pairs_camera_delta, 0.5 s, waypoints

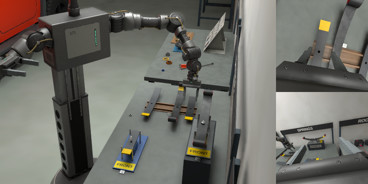R -450 -98 1399, 98 15 -12, -17 42 -89, 110. L 329 42 2117, -8 98 16, -97 -11 20, 63. Camera 1169, 0 -87 -49

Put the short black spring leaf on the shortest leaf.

R: position x=+0 y=+0 z=+0 rotation rx=+0.0 ry=+0.1 rz=+0.0 | L: position x=+9 y=+22 z=+23 rotation rx=+0.0 ry=-0.1 rz=-0.1
